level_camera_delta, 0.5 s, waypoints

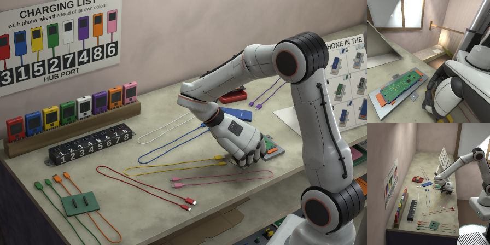R 287 1130 1486, 22 91 35, 87 -2 -50, 0, tips 24 52 154, 26 77 157, 9 62 98, -14 58 87, -31 57 78. Camera 1139, 5 57 82, 100 -8 0

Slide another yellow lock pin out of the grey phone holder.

R488499512501458500500t500501499i500498498m500500500r500500500l501499501
